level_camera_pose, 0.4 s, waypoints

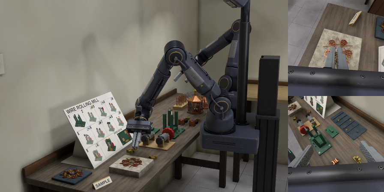R 224 393 2169, -66 61 -45, -50 9 86, 110. L -52 569 1504, -19 66 -72, -97 0 25, 5. Camera 670, 0 22 98, 100 2 0
R556598792434561455450509586110 L487642626481566428403500525005

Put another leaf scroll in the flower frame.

L476650618486565426402500519005
